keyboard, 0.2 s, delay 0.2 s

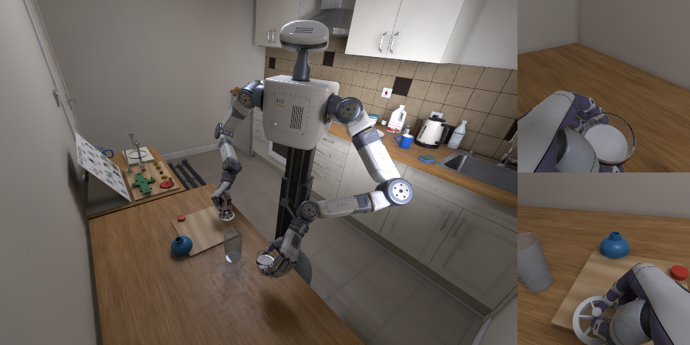R -113 689 821, 36 78 -51, -82 0 -57, 1, tips 15 35 124, 16 59 125, 6 44 65, -10 41 59, -21 41 53. L 56 647 524, -70 71 -8, -4 8 100, 55, tips 15 -11 125, 21 -81 125, 4 -81 125, -12 -77 122, -28 -77 109. Camera 1620, 2 50 87, 100 -5 0

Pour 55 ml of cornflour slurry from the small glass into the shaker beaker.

R> x1 L> a25 r15 w22 k2 e6 l3 x15
